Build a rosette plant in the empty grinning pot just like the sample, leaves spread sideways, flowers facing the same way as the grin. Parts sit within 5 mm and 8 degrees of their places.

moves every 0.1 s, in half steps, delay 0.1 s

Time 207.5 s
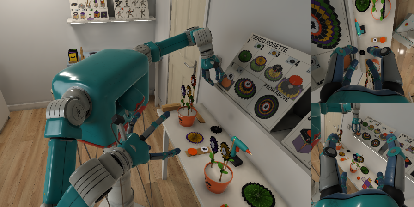C531 R502592367559507580573536442126t500427623i572500623m500572623r428500623e432648339 L572610487537593492441517421034t500524623i524500623m500476623r476500623e554577559

L495482608502510497500
L496484609503508499500
L499488609503508502500
L499494609502508504500
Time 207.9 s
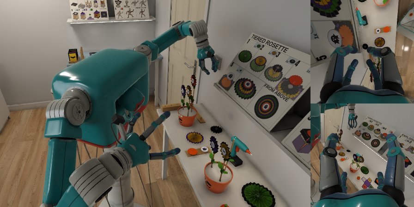C531 R502592367559507580573536442126t500427623i572500623m500572623r428500623e432648339 L571606511537592491436518425034t500524623i524500623m500476623r476500623e538575582

L499500609504508505500
L499502609504508505500
L499508609503506507500
L502512608502506508500
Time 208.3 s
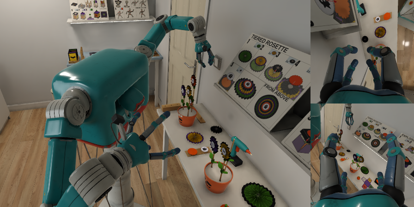C531 R502592367559507580573536442126t500427623i572500623m500572623r428500623e432648339 L571607534534594491432517429034t500524623i524500623m500476623r476500623e514569596

L503518606503506509500
L504524605503506509500
L502530604503504509500
L502534604504502512500e473498504
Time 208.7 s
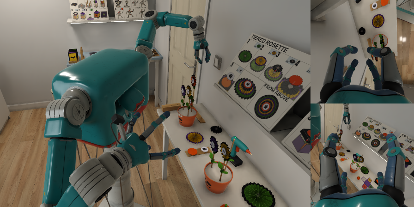C531 R502592367559507580573536442126t500427623i572500623m500572623r428500623e432648339 L572613559526596491427513433034t500524623i524500623m500476623r476500623e494563598

L502538601504502512500
L505544596504500512500
L504552593504498512500
L505556589504498512500
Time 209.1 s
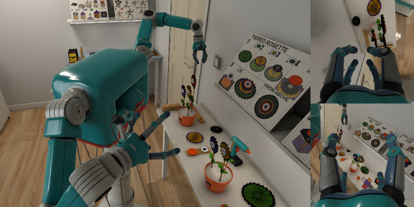C531 R502592367559507580573536442126t500427623i572500623m500572623r428500623e432648339 L573621578518598493426508433034t500524623i524500623m500476623r476500623e493563599

L503562588504496512500
L504566583504492512500
L504572576502490511500
L502578570503490509500
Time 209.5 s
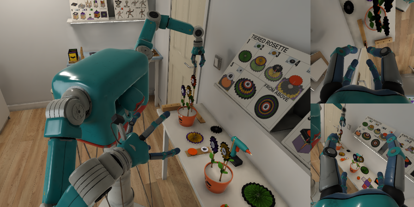C531 R502592367559507580573536442126t500427623i572500623m500572623r428500623e432648339 L574638599508600496429502429034t500524623i524500623m500476623r476500623e499566599

L503582566503490509500
L503586559503488509500
L503590552502486508500
L500594548501486506500
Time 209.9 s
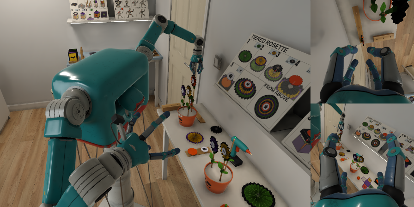C531 R502592367559507580573536442126t500427623i572500623m500572623r428500623e432648339 L574654610501600498435499424034t500524623i524500623m500476623r476500623e507570599

L500598540502486504500
L500600533502486504500
L500602526501486503500
L499602521502486501500
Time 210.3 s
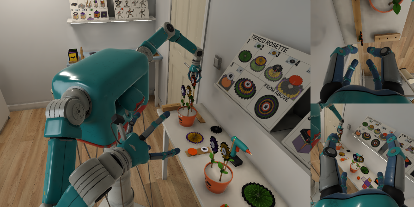C531 R502592367559507580573536442126t500427623i572500623m500572623r428500623e432648339 L574676618498600498443497418034t500524623i524500623m500476623r476500623e518581598

L497598515503490499500
L498588511503494499500e536564485
L498566506500496500500
L502544501
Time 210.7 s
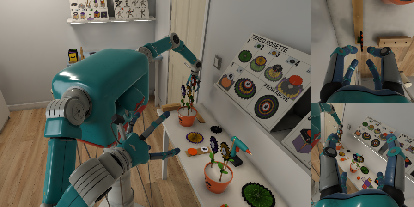C531 R502592367559507580573536442126t500427623i572500623m500572623r428500623e432648339 L574698621497600499449498414034t500524623i524500623m500476623r476500623e527598594

L497522501501498498500
hold
hold
hold
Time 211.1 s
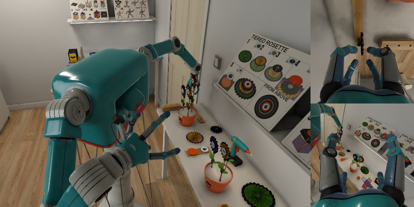C531 R502592367559507580573536442126t500427623i572500623m500572623r428500623e432648339 L574701621498600499450498413034t500524623i524500623m500476623r476500623e528600594

hold
hold
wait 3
L497514501t500498499i498500499m500502499r502500499
L497530501499500497500t500494498i493500498m500507498r508500498
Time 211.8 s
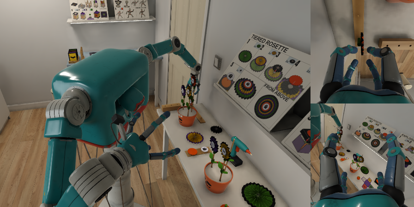C531 R502592367559507580573536442126t500427623i572500623m500572623r428500623e432648339 L574701622498600499450498413034t500524623i524500623m500476623r476500623e528600594

L497534501499500494500t500499500i499500500m500501500r501500500
L497530501t500497499i495500499m500505499r505500499
L498528499t500501500i500500501m500500501r500500501
L500528500t500496499i495500498m500505498r505500498
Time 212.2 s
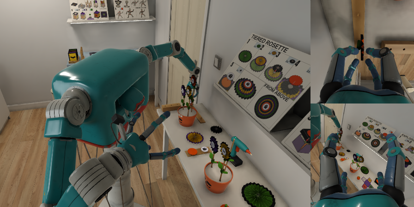C531 R502592367559507580573536442126t500427623i572500623m500572623r428500623e432648339 L574710621501600499450499413026t500520622i519500622m500481622r481500622e528607593

L500526500t500500501i500500501m500500501r501500500
L497522501t500501501i503500501m500498501r497500501
L497512501
hold
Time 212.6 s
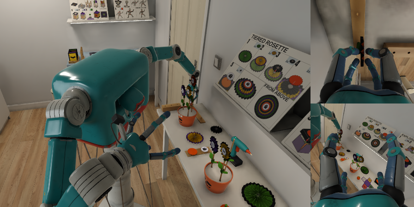C531 R502592367559507580573536442126t500427623i572500623m500572623r428500623e432648339 L573715621500600499450499413027t500520623i520500623m500480623r480500623e529612592

hold
hold
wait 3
L501498498t500496500i496500500m500504500r505500500
L503500499
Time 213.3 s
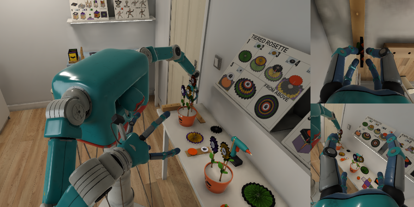C531 R502592367559507580573536442126t500427623i572500623m500572623r428500623e432648339 L573715621501600499450499413028t500521623i521500623m500480623r479500623e529612592

Lt500496500i496500500m500504500r505500500
Lt500496500i495500500m500505500r505500500
Lt500496500r505500500
Lt500496500i495500500m500505500r505500500
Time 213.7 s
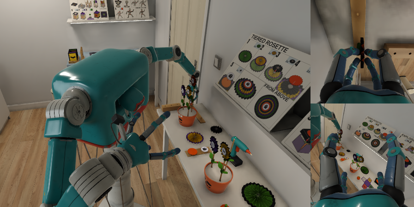C531 R502592367559507580573536442126t500427623i572500623m500572623r428500623e432648339 L574715621501600499450499413017t500515623i516500623m500485623r485500623e529613591

Lt500495500i495500500m500501500r501500500
Lt500498499i496500498m500504498r504500498
Lt500495497i492500495m500509495r510500495
Lt500493495i489500493m500513493r513500493
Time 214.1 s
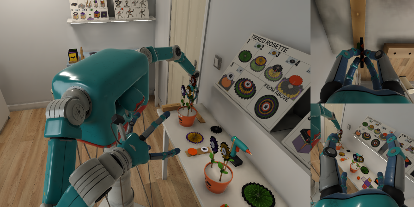C531 R502592367559507580573536442126t500427623i572500623m500572623r428500623e432648339 L574715621501600499450499413014t500513623i514500623m500486623r486500623e529613591

Lm500511494
Li490500495r511500494
L498496499t500494497
L498484499
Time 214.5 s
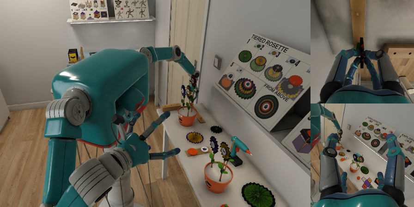C531 R502592367559507580573536442126t500427623i572500623m500572623r428500623e432648339 L574715621500600499450499413012t500512622i513500622m500487622r488500623e529612591

L500468500m500510495
L497458501
L497456501
L497462501
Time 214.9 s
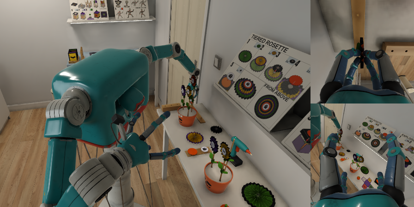C531 R502592367559507580573536442126t500427623i572500623m500572623r428500623e432648339 L573709621501600499450499413012t500512622i513500622m500487622r488500623e528605594

L498470499
L498484499
hold
hold
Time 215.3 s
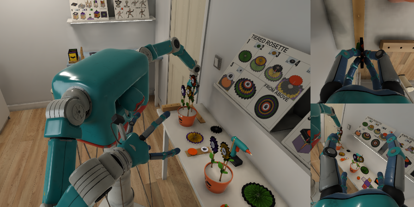C531 R502592367559507580573536442126t500427623i572500623m500572623r428500623e432648339 L573704621501600499450499413012t500512622i513500622m500487622r488500623e527601595

hold
L496474500
L493448500503500499500
L489420498504500498500
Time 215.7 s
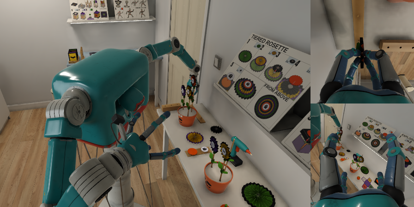C531 R502592367559507580573536442126t500427623i572500623m500572623r428500623e432648339 L573701621501600499450500413012t500512622i513500622m500487622r488500623e525596596

L486406496504498498500
L485396493504498498500
L484392488504498498500
L485392483502496497500
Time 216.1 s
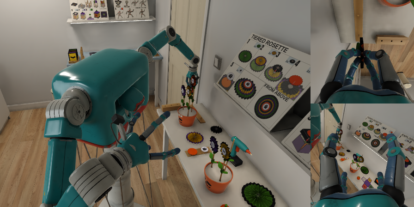C531 R502592367559507580573536442126t500427623i572500623m500572623r428500623e432648339 L570681620503600503451503413012t500512622i513500622m500487622r488500623e515579599

L485392479502496497500
L486394474501496498500
L486394470501494498500e441456500
L487396465499494497500e443466499
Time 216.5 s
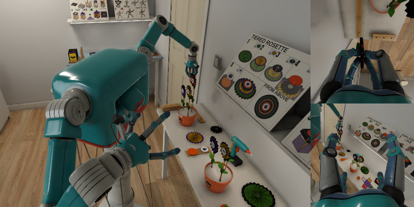C531 R502592367559507580573536442126t500427623i572500623m500572623r428500623e432648339 L568661616505600504453506412012t500512622i513500622m500487622r488500623e505569599

L488400459498494499500e447470497
L488406452498492499500
L489406443497492498500
L489414436496492500500
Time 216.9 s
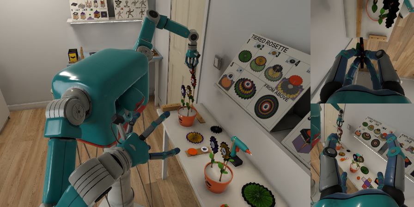C531 R502592367559507580573536442126t500427623i572500623m500572623r428500623e432648339 L565637606506600504458507409012t500512622i513500622m500487622r488500623e491561598

L490420430494492498500
L493426422494490498500
L495434416494490498500
L497444408493492500500
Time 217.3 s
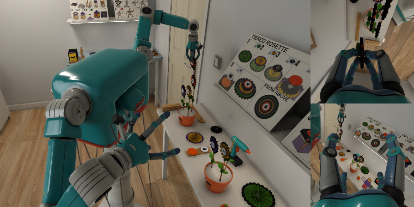C531 R502592367559507580573536442126t500427623i572500623m500572623r428500623e432648339 L563620590507600501465504406012t500512622i513500622m500487622r488500623e487558597

L498454404493492500500e515508503
L501464398493494500500
L502470397493494500500
L503480395493494500500
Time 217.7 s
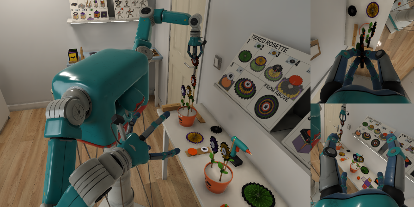C531 R502592367559507580573536442126t500427623i572500623m500572623r428500623e432648339 L563611568508600497470500405012t500512622i513500622m500487622r488500623e493560597

L504488393493496500500
L507494393492496502500
L507498393
L510504392494498501500
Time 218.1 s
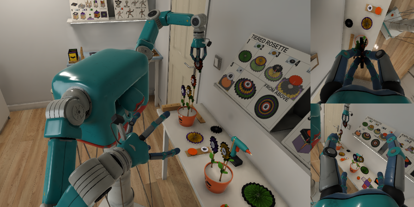C531 R502592367560507580573536442126t500427623i572500623m500572623r428500623e432648339 L564609545507599493473495404012t500512622i513500622m500487622r488500623e509567596

L511508393494498501500
L509510394496500502500e609552456
L510514395496502502500
L511516393
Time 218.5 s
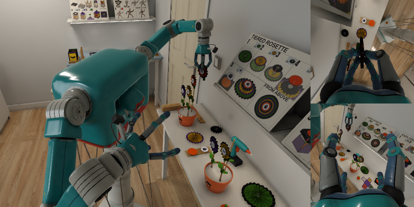C531 R502592367560507580573536442126t500427623i572500623m500572623r428500623e432648339 L566611525506599491474492404012t500512622i513500622m500487622r488500623e527576591

L513520394497502501500
L513522394499504502500
L514524397499504502500i491500496m499510496
L514524397499506502500
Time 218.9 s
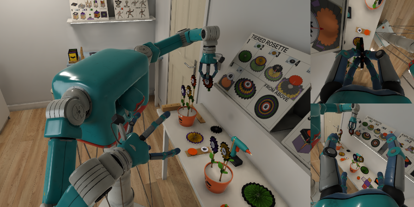C531 R502592367560507580573536442126t500427623i572500623m500572623r428500623e432648339 L569616499504599489471491405012t500512622i513500622m500487622r488500623e550586569

L515526398501506503500
L515526398501508503500
L515528398502510501500m499510495
L517528399503510502500
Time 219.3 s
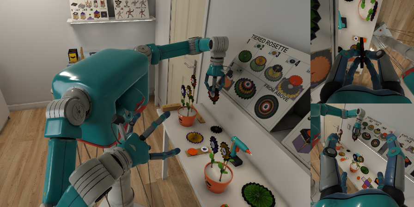C531 R502592367560507580573536442126t500427623i572500623m500572623r428500623e432648339 L573623477501599490466491406012t500512622i513500622m500487623r488500623e560591548

L517528399503512502500
L519530400503512502500
L519530400506514502500
L520528406506516502500
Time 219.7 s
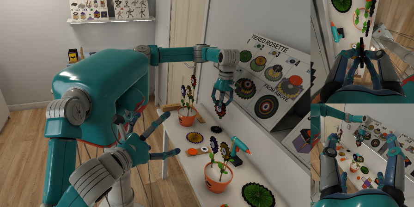C531 R502592367560507580573536442126t500427623i572500623m500572623r428500623e432648339 L577630455498600494459493409012t500512622i513500622m500487623r488500623e563593524

L519526415506516502500
L515522436506512502500
L511514457504508500500
L506506480
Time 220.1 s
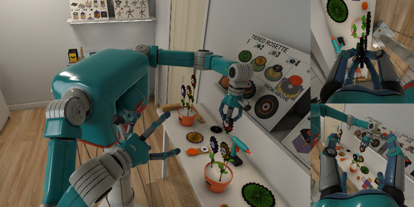C531 R502592367560507580573536442126t500427623i572500623m500572623r428500623e432648339 L580635440496600499450497413012t500512622i513500622m500487623r488500623e560593509

Lm499510495
hold
Lm499510495
Lm499510495
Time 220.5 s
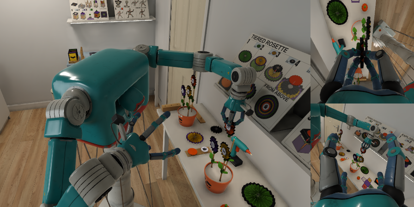C531 R502592367559507580573536442126t500427623i572500623m500572623r428500623e432648339 L581636437496600500449498414012t500512622i513500622m500487623r488500623e559593505

Lm499510495
Lm499510495
Lm499510495
Lm499510495
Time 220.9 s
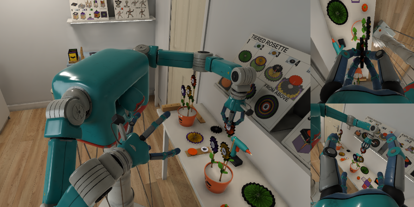C531 R502592367559507580573536442126t500427623i572500623m500572623r428500623e432648339 L581636437496600499449497414012t500512622i513500622m500487623r488500623e559593505

Lm499510495
Lm499510495
Lm499510494
L503498499m499510494
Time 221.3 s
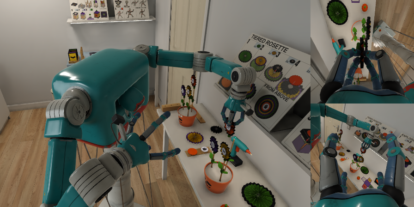C531 R502592367559507580573536442126t500427623i572500623m500572623r428500623e432648339 L581636437496600499449497414012t500512622i513500622m500487623r488500623e559593505

L506500499m499510495
L508502498m499510495r511500494
L508502498m499510495
L508502498m499510495
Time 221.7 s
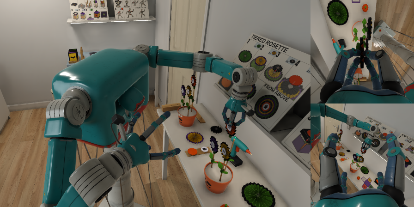C531 R502592367559507580573536442126t500427623i572500623m500572623r428500623e432648339 L583637437496600499449497414012t500512622i513500622m500487622r488500623e559594504

L507502500m499510495
L509502501m499510495
L510502499m499510495
L508502498m499510495
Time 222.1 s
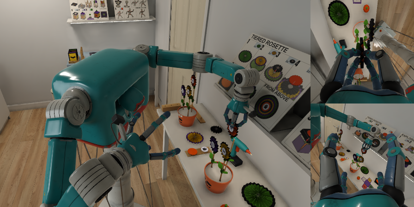C531 R502592367559507580573536442126t500427623i572500623m500572623r428500623e432648339 L585638437496600499449497414012t500512622i513500622m500487622r488500623e559594503

L507504500m499510495
L506504499m499510495
L504504500m499510495
L503506502m499510495
